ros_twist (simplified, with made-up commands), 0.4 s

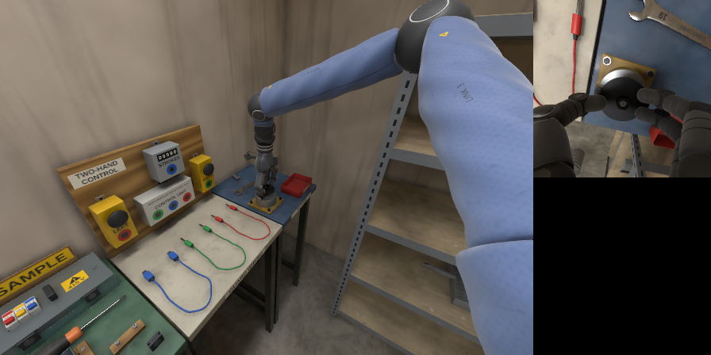R 853 -189 77, 0 -1 -100, 83 -56 0, 42, tips 0 -34 158, 15 30 160, -15 31 160. Base. Head -13 31. Camera 142 -25 582, 83 -20 -52, -23 -97 0

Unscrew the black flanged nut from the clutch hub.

twist: {linear: {x: 0.004, y: 0.000, z: 0.028}, angular: {x: 0.00, y: -0.02, z: -0.67}}
gripper: {position: 0.049}
thumb: {thumb_x: 0.000, thumb_y: 0.000, thumb_z: 0.000}
index: {index_x: 0.000, index_y: 0.004, index_z: 0.000}
middle: {middle_x: 0.000, middle_y: 0.000, middle_z: 0.000}
cmd_vel: {linear: {x: 0.000, y: 0.000}, angular: {z: 0.000}}
head: {pan: 0.00, tilt: 0.00}
